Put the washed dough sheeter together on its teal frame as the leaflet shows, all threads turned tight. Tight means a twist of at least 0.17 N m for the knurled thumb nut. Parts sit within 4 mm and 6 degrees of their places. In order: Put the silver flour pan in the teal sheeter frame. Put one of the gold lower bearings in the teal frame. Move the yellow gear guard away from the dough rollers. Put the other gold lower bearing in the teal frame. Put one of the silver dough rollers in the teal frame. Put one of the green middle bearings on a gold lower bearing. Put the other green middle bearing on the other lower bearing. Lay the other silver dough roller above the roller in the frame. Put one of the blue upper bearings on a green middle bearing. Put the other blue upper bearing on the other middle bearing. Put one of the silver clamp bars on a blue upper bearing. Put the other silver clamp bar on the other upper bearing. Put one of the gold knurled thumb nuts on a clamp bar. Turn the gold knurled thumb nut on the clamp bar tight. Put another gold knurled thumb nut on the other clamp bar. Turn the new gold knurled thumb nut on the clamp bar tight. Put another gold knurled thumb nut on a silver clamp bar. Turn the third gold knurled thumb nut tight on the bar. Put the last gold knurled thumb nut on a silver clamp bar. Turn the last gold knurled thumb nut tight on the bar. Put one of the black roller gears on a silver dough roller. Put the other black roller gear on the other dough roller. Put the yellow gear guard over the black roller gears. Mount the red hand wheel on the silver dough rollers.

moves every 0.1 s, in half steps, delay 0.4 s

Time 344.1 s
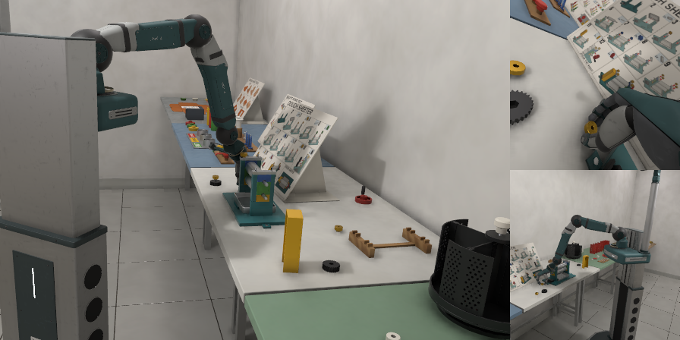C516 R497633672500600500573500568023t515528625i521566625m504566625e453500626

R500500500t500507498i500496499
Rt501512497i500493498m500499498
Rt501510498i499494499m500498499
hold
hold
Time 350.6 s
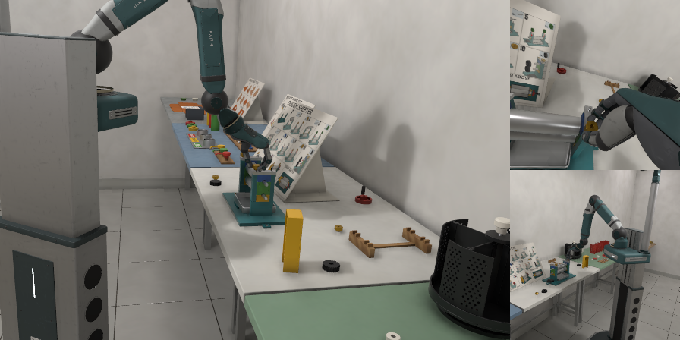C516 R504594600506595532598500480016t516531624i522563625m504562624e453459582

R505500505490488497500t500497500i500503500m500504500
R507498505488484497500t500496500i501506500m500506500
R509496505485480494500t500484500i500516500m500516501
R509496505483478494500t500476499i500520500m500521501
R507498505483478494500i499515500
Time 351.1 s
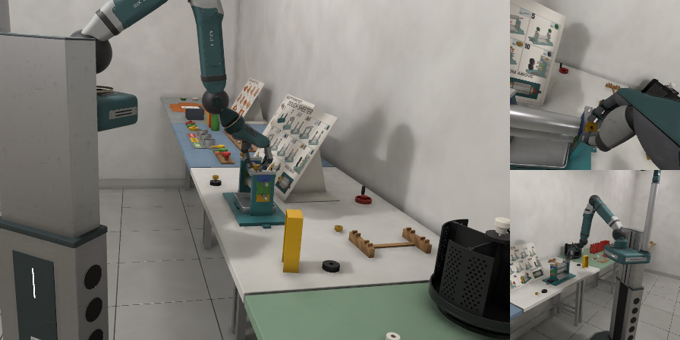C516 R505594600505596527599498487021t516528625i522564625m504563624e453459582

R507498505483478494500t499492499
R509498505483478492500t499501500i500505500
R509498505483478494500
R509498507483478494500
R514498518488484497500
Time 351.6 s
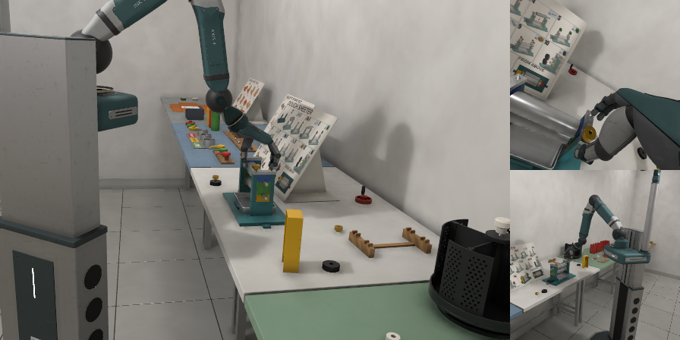C516 R507593601507599513599492508065t515504624i521584626m504585625e452459583

R521500529496490500500
R529500528
R537498515t501505500
R541498497502504498500t500509501
R535500480502506498500t495511500
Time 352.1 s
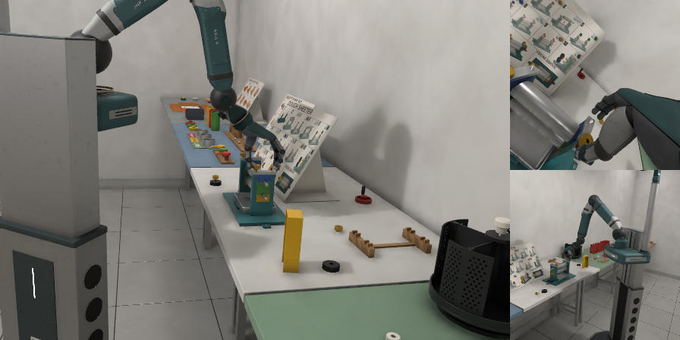C516 R510593604509600502596490526068t514503624i521587626m504586625e453460585

R514500469500506498500t492509500
R492500467500506500500t490504500
R473500475t494500500
R465502490t495497500
R469502506500496500500t499494500
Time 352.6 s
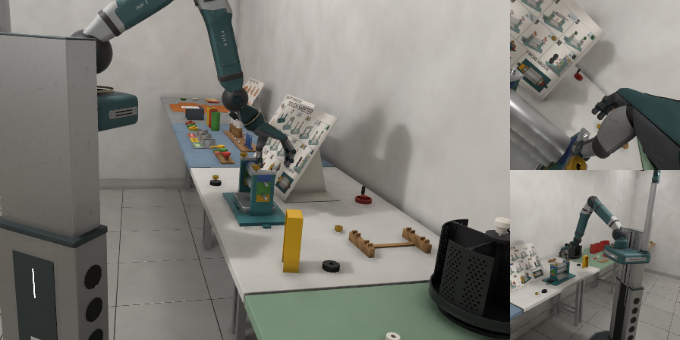C516 R518593602510599503597490522059t518512624i521587626m504586625e455461583

R475502521500494500500t502492500
R486502531500494500500t505492500
R502500534500494500500t509495501
R521500529t511500501
R536500516t512505501
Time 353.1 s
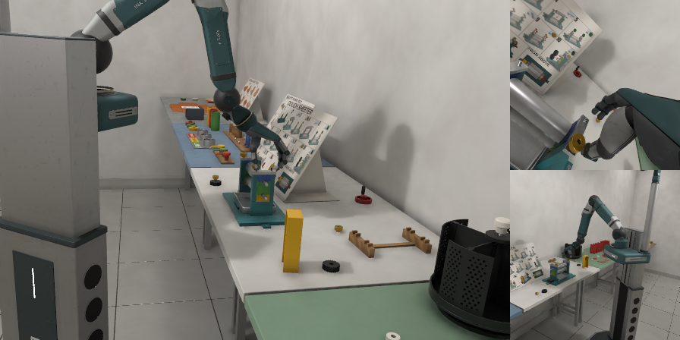C516 R511593600510599502597490523060t505511623i521587626m504586625e453460583

R543498497502504498500t507509501
R537500478500506498500t501510501
R514500467500506500500t497509500
R492500467500506500500
R475500475t493499500
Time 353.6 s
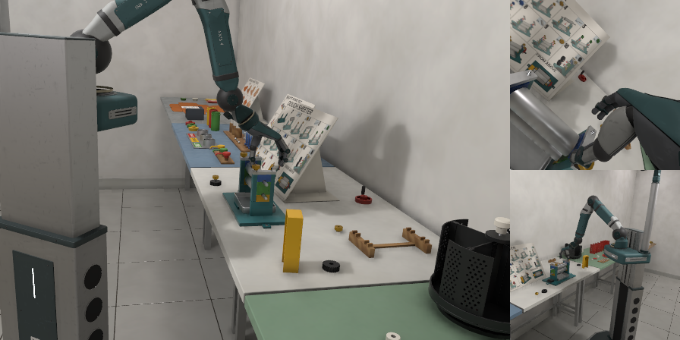C516 R516593606510599503596490525070t523502624i521587626m504586625e454461585

R463502487t491494500
R463504506500498500500t491489500
R469504522500494500500t495483501
R482504532500492502500t502481501
R496502536500494502500t506482501
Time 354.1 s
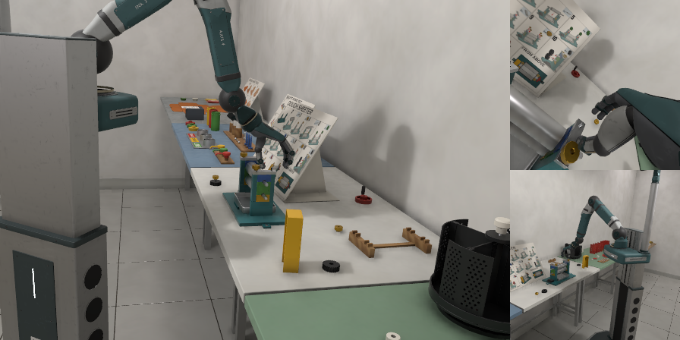C516 R515593599511599502597489521049t516522623i521587626m504586625e454460582

R517500528t512492501
R533500514t514500501
R541500495500504498500t512506501
R539500479500506498500t505510500
R518500470500508498500t499511500
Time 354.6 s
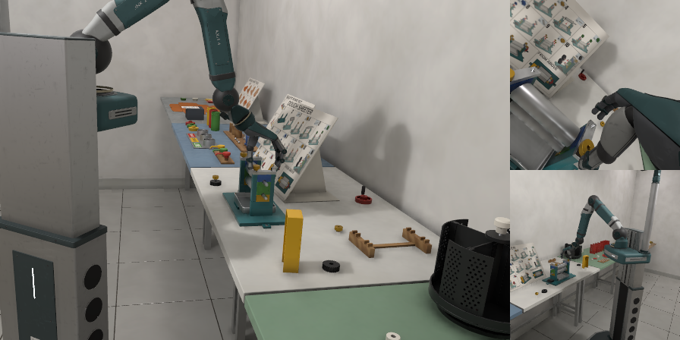C516 R512593605509600502596490526075t508496623i521587626m504586625e453460585

R496500467500506498500t491510501
R477500473t487506501
R465500486t481499501
R461502505500496502500t485490501
R465504524500492502500t486483501
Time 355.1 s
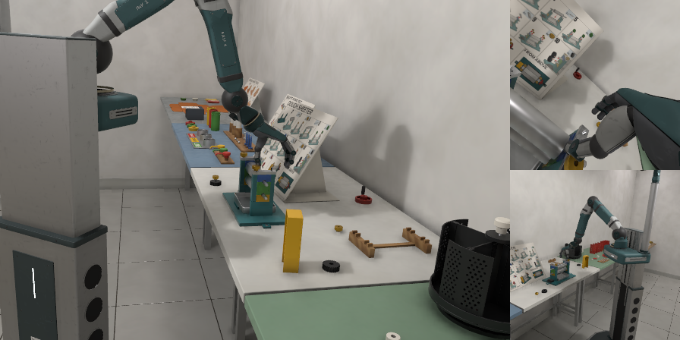C516 R518593601510599503597489521060t534511623i521587626m504586625e455461583

R478504536500492502500t494479501
R493504537500492502500t501477500
R511504529t511480501
R526502519t519490502
R538500501502504498500t521500503
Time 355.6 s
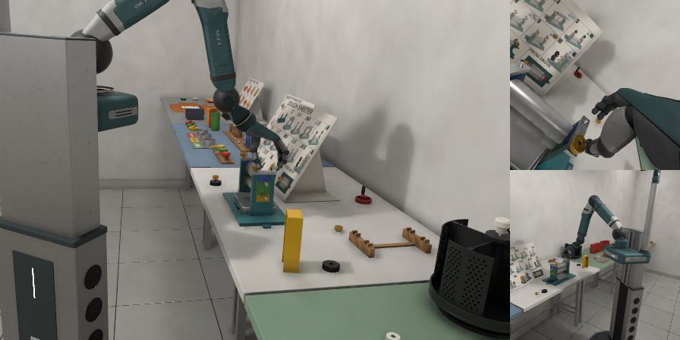C516 R512593602510599503597489524054t499517622i521587626m504586625e453460584

R542500483502508498500t519508503
R530500471502508496500t514514502
R510500467500508496500t502520501
R491500473t493521501
R480500485t484520501
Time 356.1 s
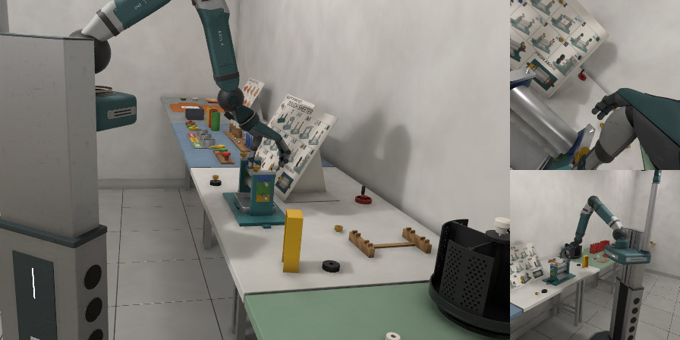C516 R515593604508600502597491524084t521487622i521587626m504586625e454461584

R479500504500496498500t478517501
R485500522500492498500t478516500
R498500534500492498500t483515499
R509500539500492498500t488513499
R528498532500494498500t490512499
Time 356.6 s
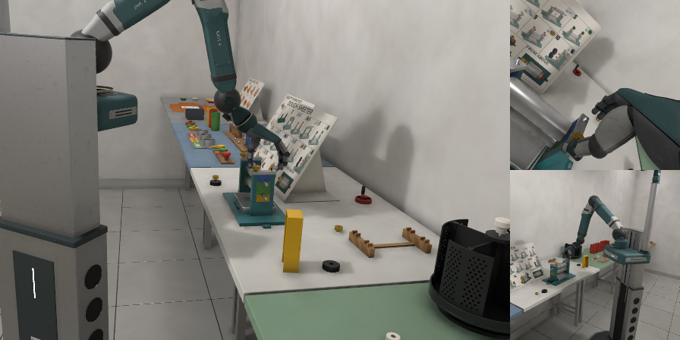C516 R511593599510600503597490521068t531504623i521587626m504586625e454460582

R542498519t491512499
R546500500500502500500
R537500478500506500500t488508500
R516498466500508498500t499496501
R494498463500508498500t505491502
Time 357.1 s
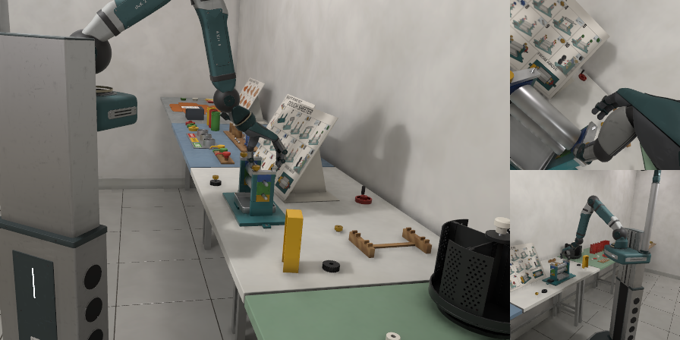C516 R514594606510599503596490526060t519511623i521587626m504586625e454461585

R473500471t506490501
R462500481t504494500
R473500491t502497500
Rt502498500
hold
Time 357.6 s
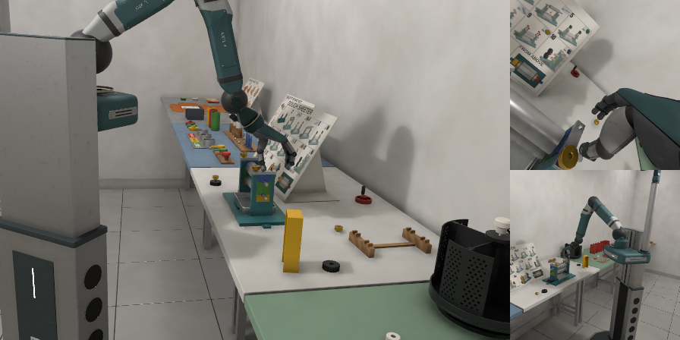C516 R516594598510599502597489520061t513510625i521587626m504586625e455461582

hold
R500500498
hold
R498500502
R492500517500496500500
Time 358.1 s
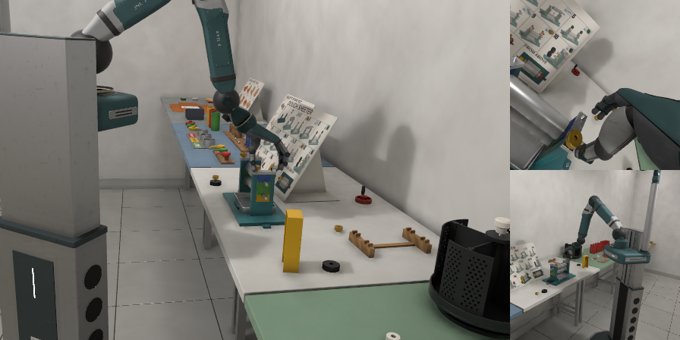C516 R513594597511599502597489520064t515507624i521587626m504586625e454460581

R486500533500492500500
R491500539500492500500
R504498537500494500500
R523500529500496500500t506505501
R536500518t505508501
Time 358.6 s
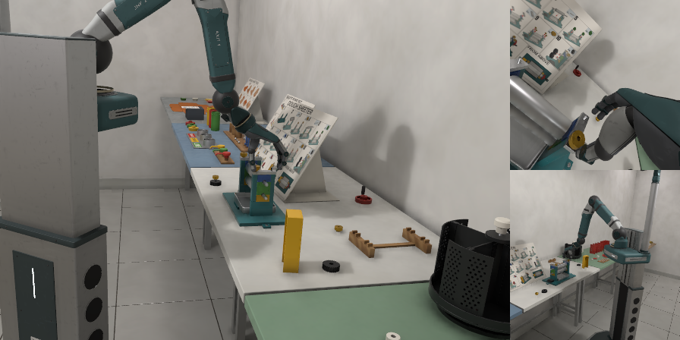C516 R511594600510599502597489523066t511506624i521587626m504586625e454460583

R542500499500504500500t502511501
R537500478500506500500t498511500
R516500464500508498500t495508500
R495500459500508498500t496501500
R474498469500506500500t497497500
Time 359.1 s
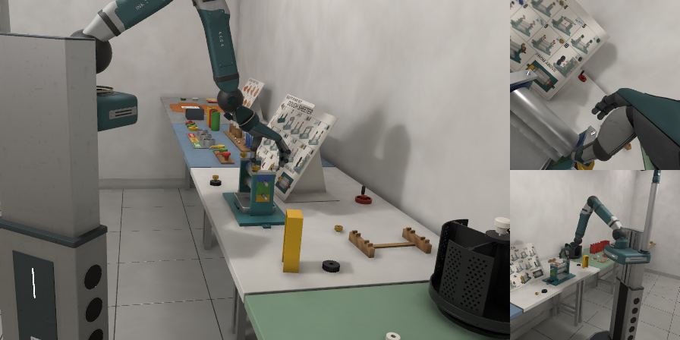C516 R516594606510599503596490525066t521505625i521587626m504586625e455462585

R461498485t498496500
R465502508500496500500t500495500
R474502529500492500500t501494500
R489502537500492500500t504495500
R506500537500492500500t507498500
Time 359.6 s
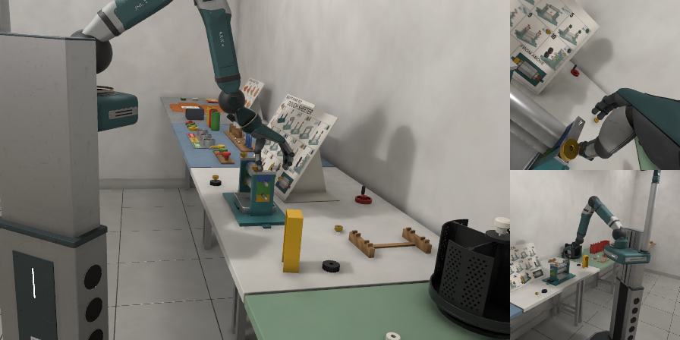C516 R514593598510599503597489520059t514512625i521587626m504586625e454460581

R523500529t508502500
R536500516t507506501
R542500499500504500500t503509500
R537500480500506500500t499509500
R518498464500508498500t495508500
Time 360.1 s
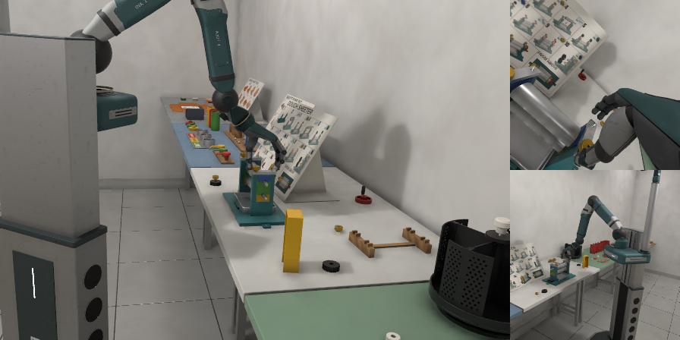C516 R512594605510599503596490526072t516499624i521587626m504586625e454461585

R497500457500508500500
R474500469500506500500t494499500
R459500487t495497500
R461502509500496500500t496493500
R474502529500492500500t499492501
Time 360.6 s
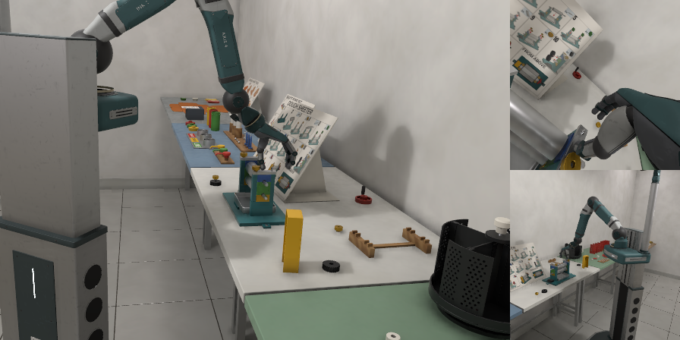C516 R518594599510599502597490520059t519512624i521587626m504586625e455462582

R489500537500490500500t504493501
R506500537500492500500t507497501
R523500529500496500500t509502501
R536500518t509507501
R543500497500504500500t505510501
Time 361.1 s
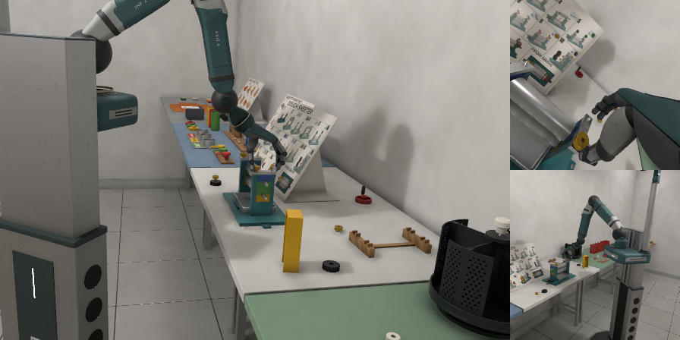C516 R510594602510599503596490524068t508503624i521587626m504586625e453460584

R541498479500506498500t500513501
R520498464500508498500t496512500
R499498460500508500500t490510500
R474500469t492503499
R459500487t494498500
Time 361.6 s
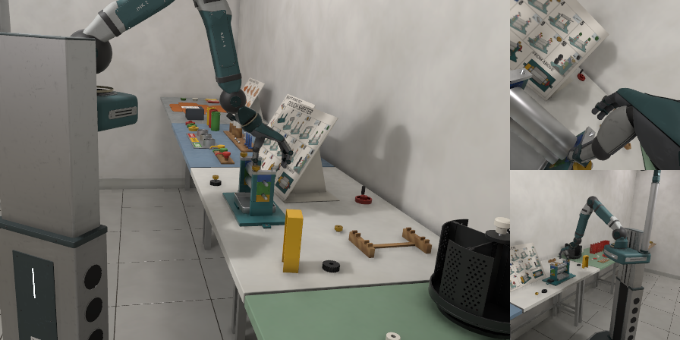C516 R518594604510599503597490524068t527503624i521587626m504586625e455462584

R459500505500496500500t497494500
R469500520498492500500t500505500i500495500m500494500
R478502517492486499500t504511500i500489500m500488500
R487502510486482498500t504500500i500489500m500488500
R489502505484480498500i500501500m500488500
